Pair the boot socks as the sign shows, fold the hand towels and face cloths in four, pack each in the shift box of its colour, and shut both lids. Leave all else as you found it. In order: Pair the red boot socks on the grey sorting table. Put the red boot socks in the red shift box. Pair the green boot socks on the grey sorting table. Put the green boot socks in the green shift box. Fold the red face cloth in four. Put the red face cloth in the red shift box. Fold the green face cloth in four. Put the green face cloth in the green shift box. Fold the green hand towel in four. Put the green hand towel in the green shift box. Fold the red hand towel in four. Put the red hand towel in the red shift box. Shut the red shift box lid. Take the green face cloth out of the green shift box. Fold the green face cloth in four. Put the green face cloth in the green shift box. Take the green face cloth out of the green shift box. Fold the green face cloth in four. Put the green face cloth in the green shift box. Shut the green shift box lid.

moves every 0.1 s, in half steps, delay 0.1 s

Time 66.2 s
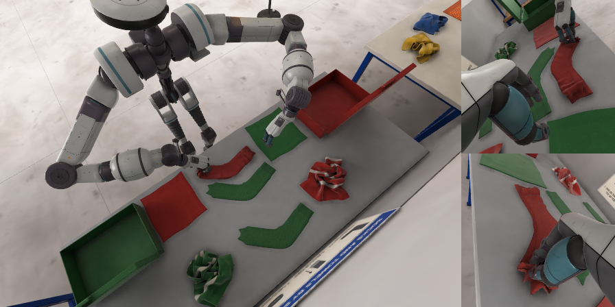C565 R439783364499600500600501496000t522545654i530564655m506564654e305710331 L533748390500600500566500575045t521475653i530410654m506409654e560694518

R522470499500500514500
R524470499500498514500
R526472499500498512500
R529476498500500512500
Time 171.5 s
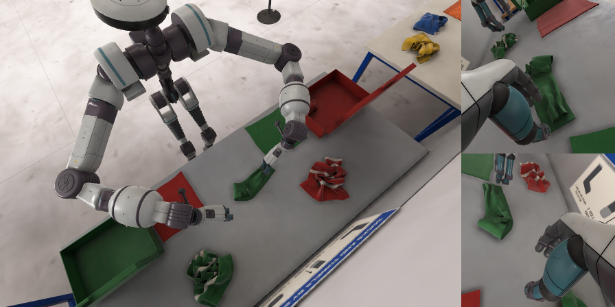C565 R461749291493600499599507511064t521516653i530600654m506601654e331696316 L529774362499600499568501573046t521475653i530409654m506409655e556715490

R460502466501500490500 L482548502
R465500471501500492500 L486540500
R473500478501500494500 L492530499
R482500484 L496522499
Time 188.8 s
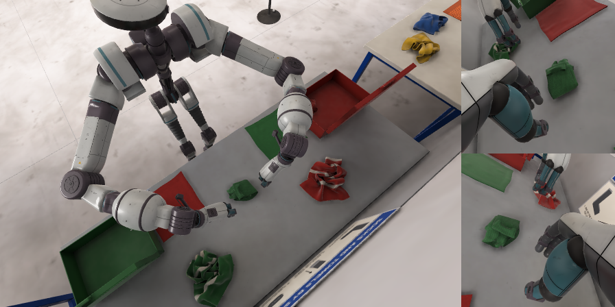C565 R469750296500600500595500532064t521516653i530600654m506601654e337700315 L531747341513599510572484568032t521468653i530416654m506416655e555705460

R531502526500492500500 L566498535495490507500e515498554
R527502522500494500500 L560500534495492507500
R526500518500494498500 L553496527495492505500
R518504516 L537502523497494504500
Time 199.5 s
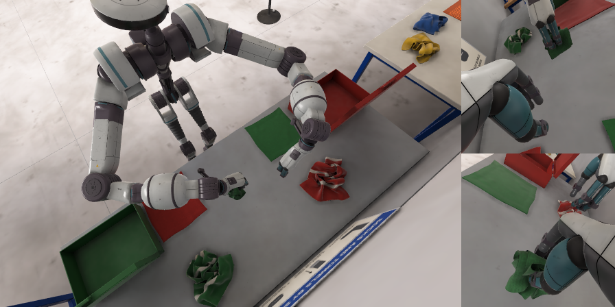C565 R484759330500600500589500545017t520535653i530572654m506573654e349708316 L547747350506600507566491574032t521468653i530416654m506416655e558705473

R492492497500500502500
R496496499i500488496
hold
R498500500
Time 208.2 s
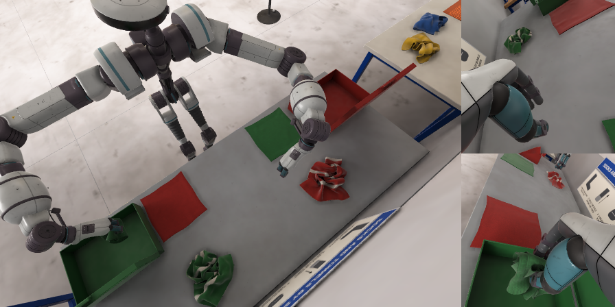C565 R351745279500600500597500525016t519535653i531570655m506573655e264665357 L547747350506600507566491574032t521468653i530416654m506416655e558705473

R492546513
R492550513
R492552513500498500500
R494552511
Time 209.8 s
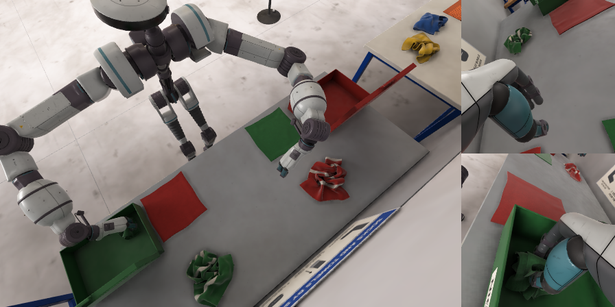C565 R348780285500600499595500531016t519535653i531570655m506573655e268672353 L547747350506600507566491574032t521468653i530416654m506416655e558705473

R498500500
hold
Ri499488496
Rt503512497i499496498m500499498
Rt503500499i499510500m500510499
Rt502491500i499518500m500515500
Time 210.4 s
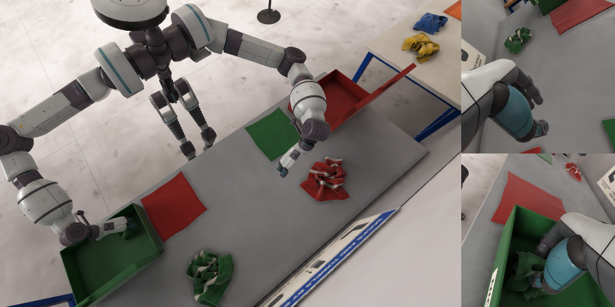C565 R348780285500600499595500531020t519535653i530574655m506576654e268672353 L547747350506600507566491574032t521468653i530416654m506416655e558705473

Rt502489500i499519499m500516500
Rt501490500i500515499m500513500
Rt501493500i500507500m500505500
Rt500498500i500501500
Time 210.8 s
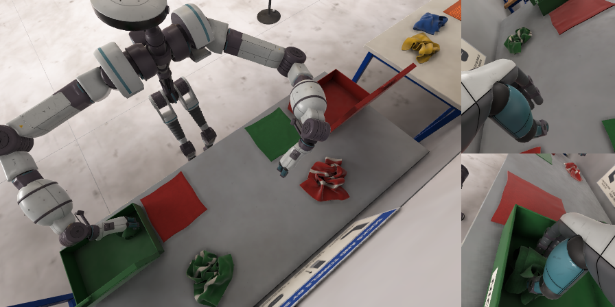C565 R348780285500600499595500531050t522523653i530594654m506593654e268672353 L547747350506600507566491574032t521468653i530416654m506416655e558705473

Rt500501500i500498500m500498500
hold
Rt500504500
Rt500508500i500497500m500499500
R500498500t501511498i500495499m500497499
hold
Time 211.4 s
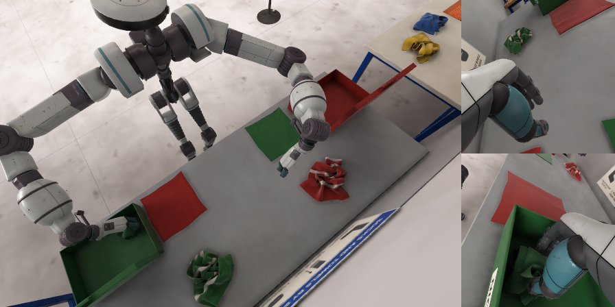C565 R348780285500600499595500531042t522528653i530591654m506591654e268671353 L547747350506600507566491574032t521468653i530416654m506416655e558705473

R500498500t500504500i500497500m500497500
R500496500t499499500i500500501m500499500
Rt499498501
R500494500m500499500
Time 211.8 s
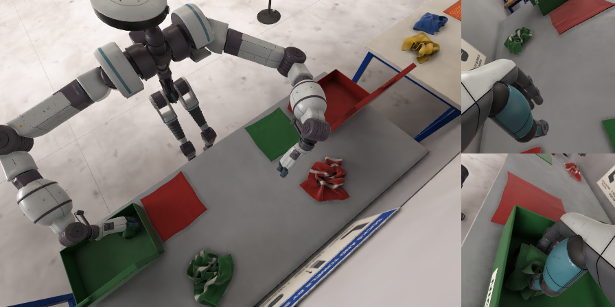C565 R348779285500600499595500531035t522532652i530588654m506588654e268671353 L547747350506600507566491574032t521468653i530416654m506416655e558705473

R502492500t500499501
R500488500
R500486500
R500482500i500499500m500499500
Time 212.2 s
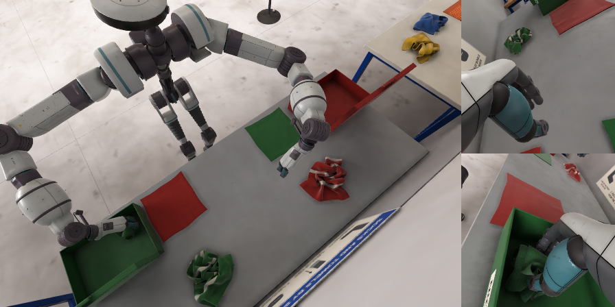C565 R348777285500600499595500531037t521530653i530588655m506588654e267670354 L547747350506600507566491574032t521468653i530416654m506416655e558705473

R502480500
R500486500
hold
hold
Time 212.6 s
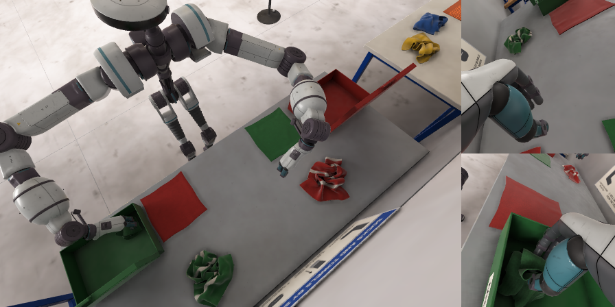C565 R348774285500600499595500531036t521531653i530588655m506587654e266669354 L547747350506600507566491574032t521468653i530416654m506416655e558705473

hold
hold
R500484500
R500468498502502498500
R501452496
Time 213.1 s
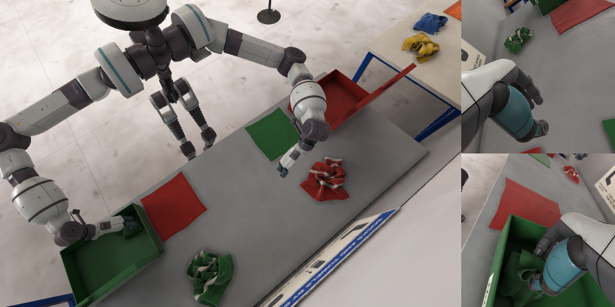C565 R348771285500600500595500531036t522531653i530587655m506587654e266668355 L547747350506600507566491574032t521468653i530416654m506416655e558705473

R501444494502504500500t500497500m500501500
R503438490500504500500t500494500i500504500m500505500
R506438487500504500500
R511442479502506500500i500503500
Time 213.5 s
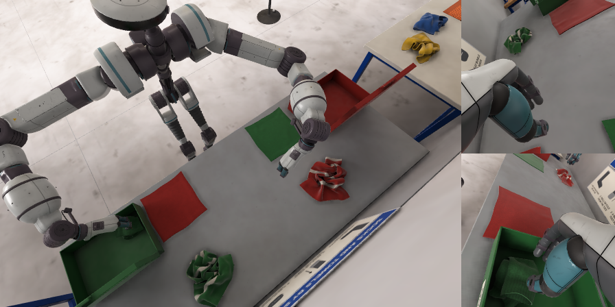C565 R349756282500600500596500527045t521525653i530591655m506591654e264665357 L547747350506600507566491574032t521468653i530416654m506416655e558705473

R514446472502506500500
R519452464500506500500
R521458460500506500500
R523464463
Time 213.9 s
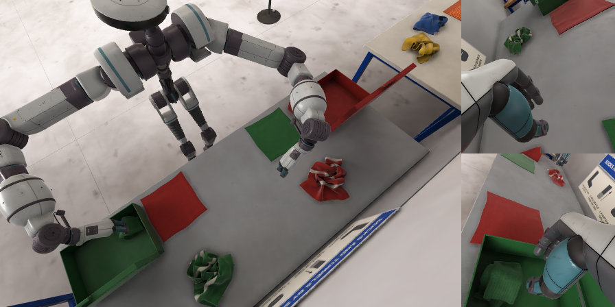C565 R352747276500600501597500524046t521525653i530591655m506592654e266667354 L547747350506600507566491574032t521468653i530416654m506416655e558705473

R521470466500504500500
R516480474
R513486481
R505494491
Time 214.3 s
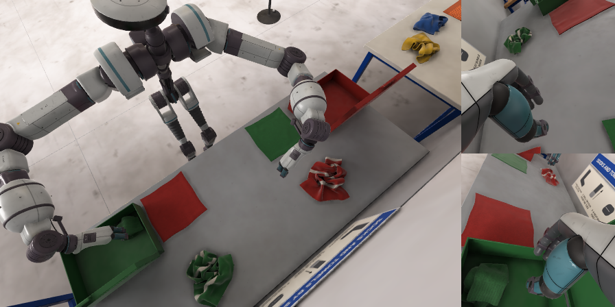C565 R356742270500600501598500522046t521525653i530591655m506592654e269670351 L547747350506600507566491574032t521468653i530416654m506416655e558705473

R503498496
hold
hold
R517500512500504500500m500499500 L492500503498494500500t500502500i500498500m500498500
R535500523500510500500 L481500506498488502500t500506500i500494500m500494500
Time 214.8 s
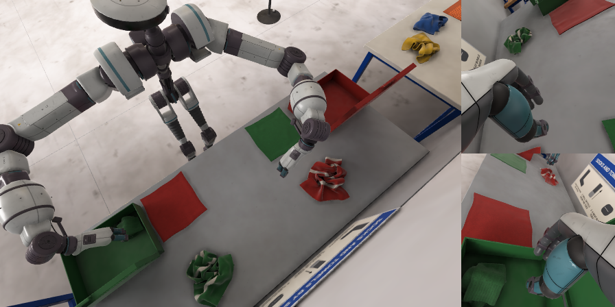C565 R357742270500600501598500521046t521525653i530591655m506592654e270670351 L546747350506600506565491575033t521468653i530415654m506415655e559705474

R554498535498514500500 L472500510498482502500t500506500m500494500
R565498545498516500500 L468502516496478501500
R570500550500516498500 L464502515496476501500t500502500
R572500548500518498500 L464502513496476501500e503498535
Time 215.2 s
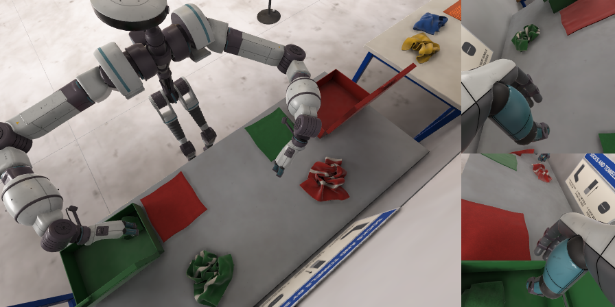C565 R370742279500600500600500510046t521525653i530591655m506591654e268669352 L540747353504600505553494585044t521474653i530410654m506410655e559706481

R573500546500518500500 L464502513496476501500
R572500548500518500500 L464504515496476501500
R570500548498518498500 L464504515496476503500
R570498548498516498500 L464502513496476503500
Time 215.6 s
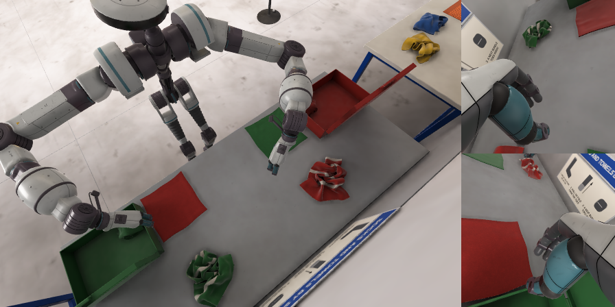C565 R386742289500600500600500496046t521525653i530591655m506591654e269669351 L531748355502600503537497593045t521474653i530410654m506409655e559706487

R572500548500516498500 L464502515496476501500
R572502548500518498500 L464504513496476501500
R572502548500518500500 L464504513496476501500
R570500548500518500500e523518475 L464504515498478502500
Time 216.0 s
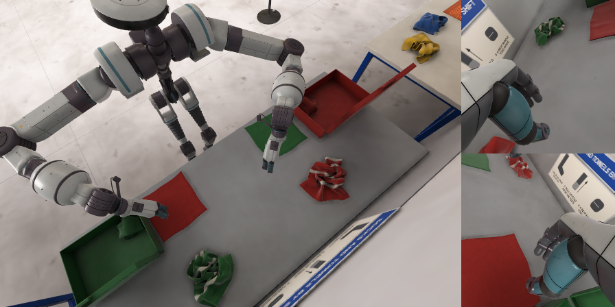C565 R401742300500600500598500483046t521525653i530591655m506591654e272674348 L523748358500600500519500598045t521474653i530410654m506409655e559708492

R572502548498516500500 L464504515498480500500
R572502548498516498500 L464504513498480500500
R572510550500516498500 L464508513500480500500
R570512548500516500500 L464506513500482500500
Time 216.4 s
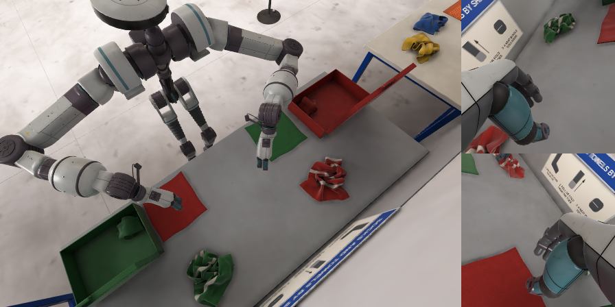C565 R416743310500600500596500470046t521525653i530591655m506591654e280679341 L516749361500600499504500600045t521474653i530410654m506409655e558710494

R570514548500516500500 L464506513500482500500
R570516548500516500500 L464508515500482500500e497508496
R570518550500516500500e562542460 L466508516500482500500
R570522548498516500500 L466506514500482500500
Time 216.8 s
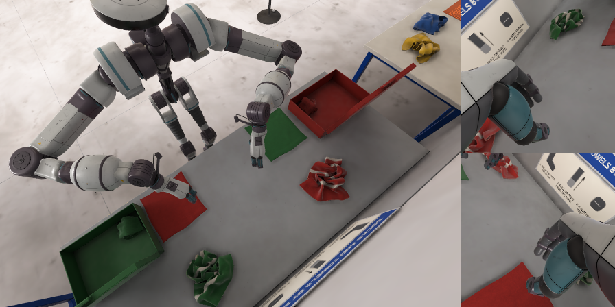C565 R433747322500600500591500458046t521525653i530591655m506591654e292689332 L507751365500600499488501599045t521474653i530410654m506409655e557713493

R568522547498516500500 L464510513500482500500
R566522547500516500500 L464508513500482500500
R561522542500514500500 L468510514500484500500
R554520537498512500500 L474508511500486500500
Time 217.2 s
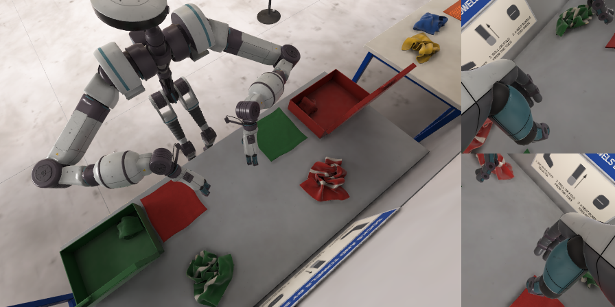C565 R445751330500600500586500448046t521525653i530591655m506591654e308700326 L501753367500600499477501597045t521474653i530410654m506409655e555717491

R541516528498508500500 L479504507502490500500
R528510520500506500500e536518491 L485504506502494498500
R513506510e519504494 L492502503
hold
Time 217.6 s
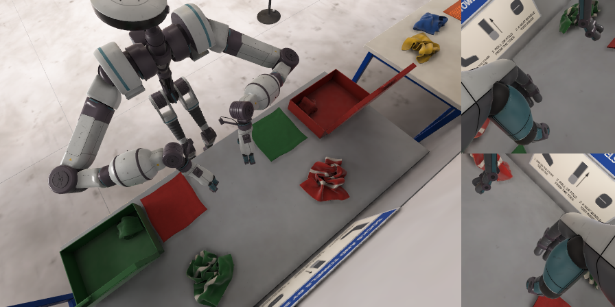C565 R452753335500600500583500444046t521525653i530591655m506591654e316705323 L498753369500600500472500596045t521474653i530410654m506409655e554719488

L498500502500500500500
R500498500
hold
hold
B500499500
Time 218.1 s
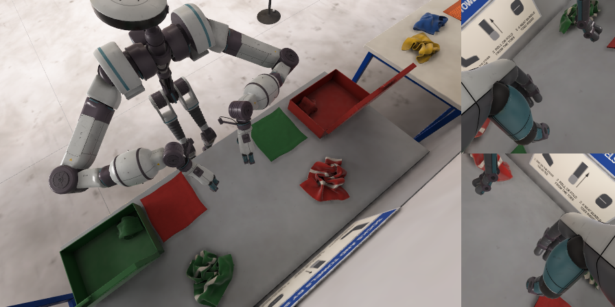C565 R452753335500600500583500444046t521525653i530591655m506591654e316705323 L497753369500600500472500596045t521474653i530410654m506409655e554719488

B498497500
B497493500
L498500500 B495489500
B493485500
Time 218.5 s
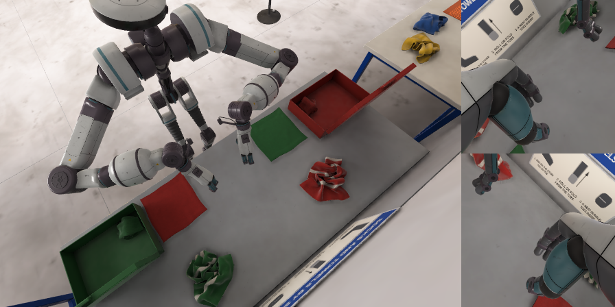C565 R449753334500600500583500444046t521525653i530591655m506591654e313705323 L495753368500600500472500596045t521474653i530410654m506409655e551719488

B491481500
B490478500
B489475500
B488472500
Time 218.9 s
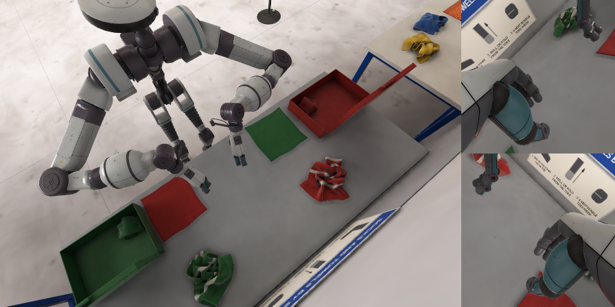C565 R439753332500600500583500444046t521525653i530591655m506591654e304705321 L485754366500600500472500596045t521474653i530410654m506409655e541720486

B487469500
B485467500
B484465500
B484464500
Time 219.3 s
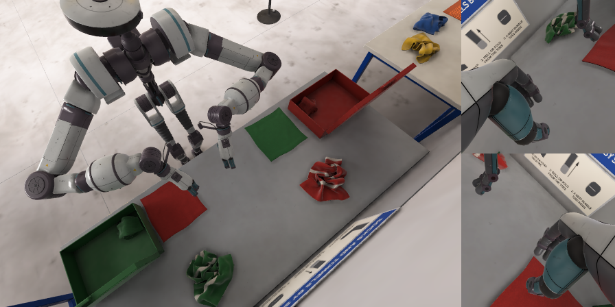C565 R422753328500600500583500444046t521525653i530591655m506591654e289705317 L468753362500600500472500596045t521474653i530410654m506409655e526720482

B483463500
B482462500
B482461500
B483461500
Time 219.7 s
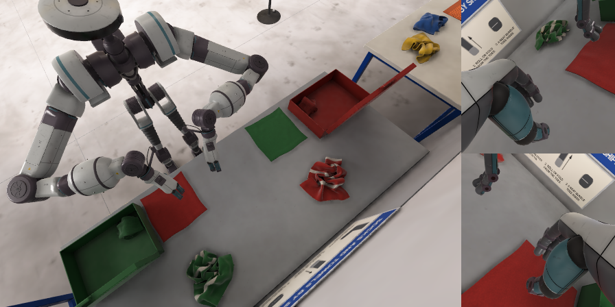C565 R407753325500600500583500444046t521525653i530591655m506591654e271705314 L452754359500600500472500596045t521474653i530410654m506409655e509720479

B483461500
B483462500
B483463500
B484464500
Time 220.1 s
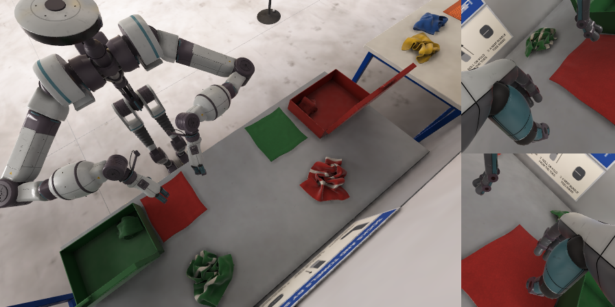C565 R387753321500600500583500444046t521525653i530591655m506591654e253705310 L432754355500600500472500596045t521474653i530410654m506409655e491720475

B485466500
B486468500
B487471500
B488474500
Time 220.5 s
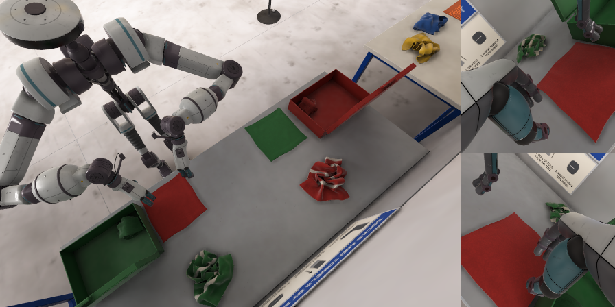C565 R374753318500600500583500444046t521525653i530591655m506591654e239705306 L419753352501600500472500596045t521474653i530410654m506409655e476720471

B489477500
B491480500
B493483500
B494487500
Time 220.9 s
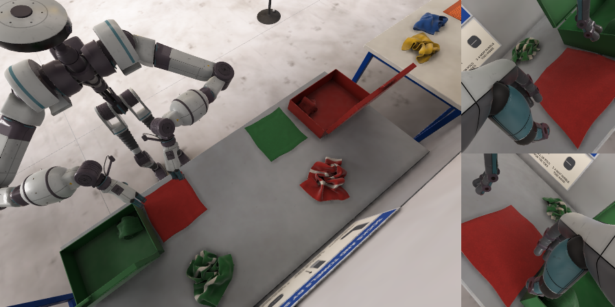C565 R364753316500600500583500444046t521525653i530591655m506591654e229705304 L409753350501600500472500596045t521474653i530410654m506409655e467720469

B496491500
B498494500
hold
hold
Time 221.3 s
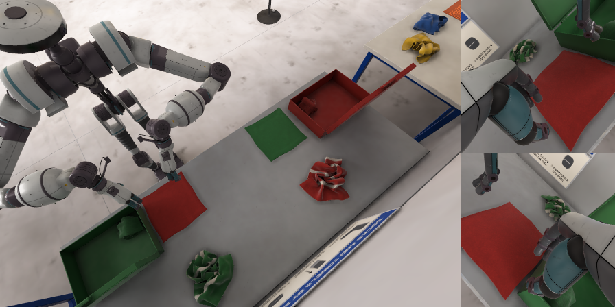C565 R362753315500600500583500444046t521525653i530591655m506591654e226705304 L407753349501600500472500596045t521474653i530410654m506409655e464720469

R503512504500502500500 L500512502500498500500
R507524511 L497522504
R506538515500504500500 L493534505500496500500
R508544515498506500500 L493542505498494500500
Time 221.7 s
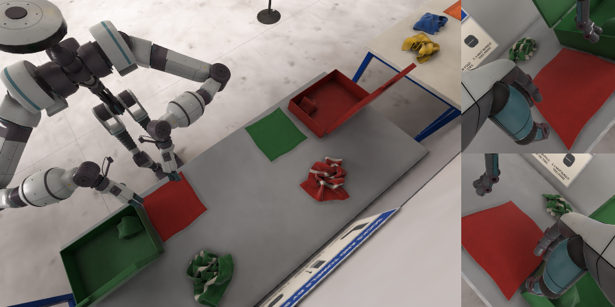C565 R363759317500600500582500442046t521525653i530591655m506591654e228708304 L406759350500600500469500595045t521474653i530410654m506409655e463722470

R508550515498506500500 L493550505498494500500
R508550515498506498500 L496550503498494500500
R505552511500506498500 L496550503498494500500
R503552508500506500500e507524509 L494552501498494500500e489522509
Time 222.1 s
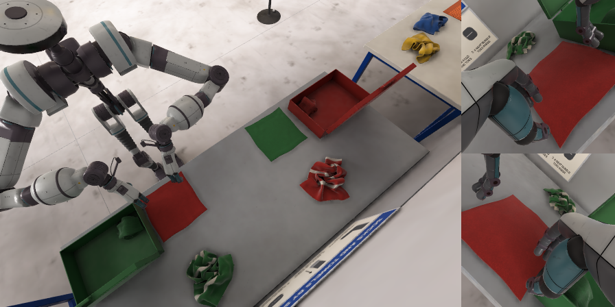C565 R364769320501600500579499439046t521525653i530591655m506591654e230715306 L405768350500600499466501594045t521475653i530410654m506409655e460728472

R501552504498504500500e505520509 L496554499498494500500e489520507
R502550502498504498500e501520510 L498554500
R500548500 L498550500500498500500
R500538500 L500540500498498500500
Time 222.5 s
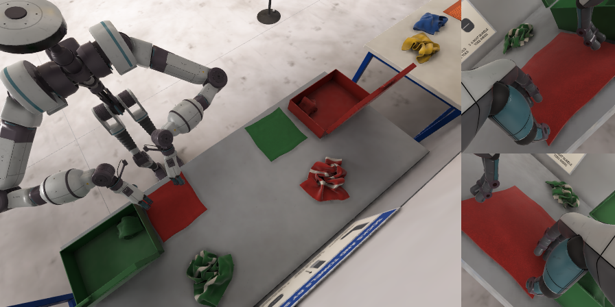C565 R365779320502600499578498437046t521525653i530591655m506591654e230720308 L405780350500600498463502593045t521475653i530410654m506409655e457732473

R498530500498502500500 L500530500
R498520500 L498520500
R500508500 L500510500
R500504502
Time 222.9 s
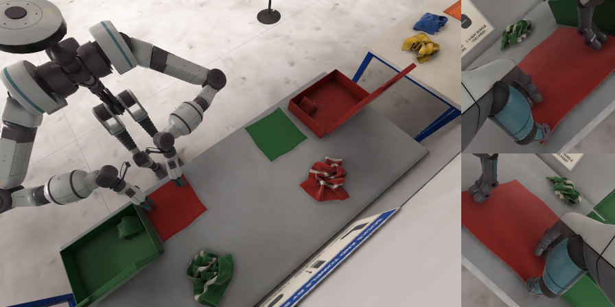C565 R365784320502600498577497436046t521525653i530591655m506591654e230722309 L404784350501600497462503593045t521475653i530410654m506409655e456734475

hold
hold
hold
R500502500 L500504500
R500504500 L500506500
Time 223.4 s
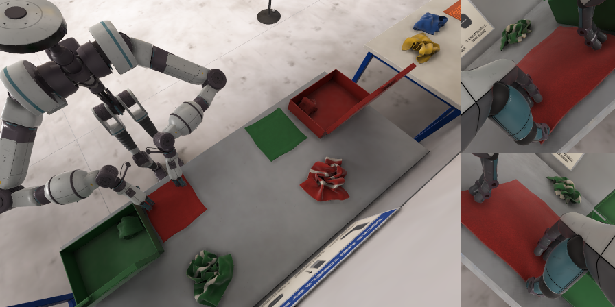C565 R365784321502600498577497436046t521525653i530591655m506591654e230722309 L405785350501600497462503593045t521475653i530410654m506409655e456734475

R500506500 L500506500
R500508500 L500506500
R500508500t500501500 L500508500
R500508500
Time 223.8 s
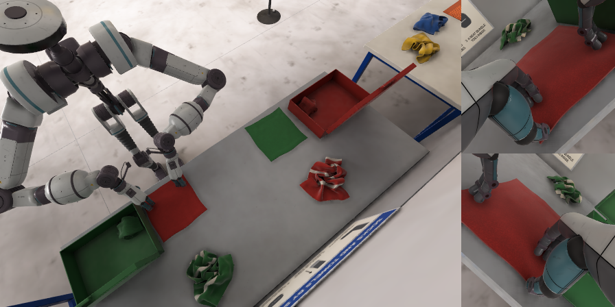C565 R364785321502600498577497436046t521525653i530591655m506591654e230722310 L405785350501600497462503593044t521474653i530410654m506409655e456734475

Ri500499500
Rm500500501
R500506498
Lt500501501
hold
Li500499501
Lt501502500
L500506500
Rt500502500i500498500m500498500 L500506498t500498500i500503500m500502500
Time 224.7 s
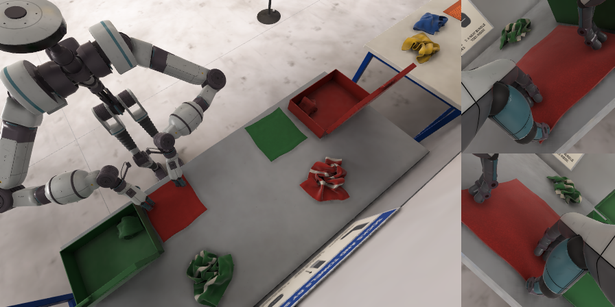C565 R365785321502600498577497436045t521525653i530591655m506590655e230723310 L405785350500600498462502593044t521474653i530409655m506409655e456734475

R502506498t500505500i500495500m500495500 L501506496t500495500i500506500m500505500
R504506497 L501506494i500507499m500505500
R505506495t500505500i500495500m500495500 L503506494t501494500i500507500m500505500
R505506495t500505500i500495500m500495500 L503506494t501494500i500507500m500505500
R505506495t500505500i500495500m500495500 L503506492t501494500m500505500
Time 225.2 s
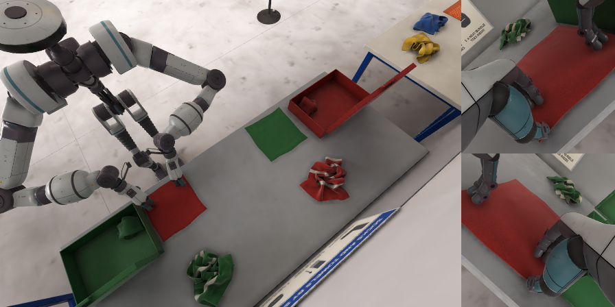C565 R365785320502600498577497436036t521529653i530586655m506585655e231723309 L405785350500600498462502593036t521472654i530416655m506415655e456734474

R505506495t500505500i500494500m500495500 L503506492t501494500i500507500m500505500
R505506495t500505500i500494500m500495500 L503506492t500493499i500508499m500505500
Rt500505500i500494500m500495500 L503506494t500493499i500508499m500505500
R503508496t500505500i500494500m500495500 L503506494t500493499i500508499m500505500
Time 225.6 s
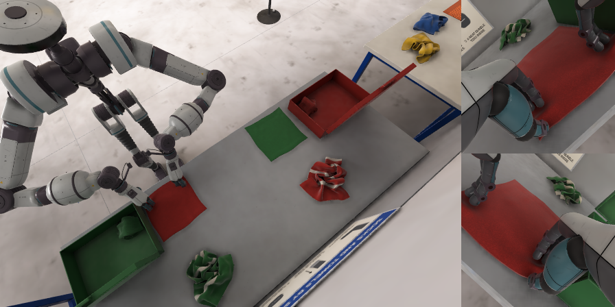C565 R367785319502600498577497436024t521534654i529580655m506579655e232723309 L405785348500600498462502593023t521466653i530425655m506422655e456735473

R503508494t500505500i500493500m500495500 L503504494m500505500
R505506495t500506500i500493500m500495500 L505504493t501495500i500506500m500505500
Rt500506500i500493500m500495500 L505506493t501496500i500505500m500505500
R503508496t500506500i500492499m500495500 L503506494500498500500t500495500i500505500m500505500
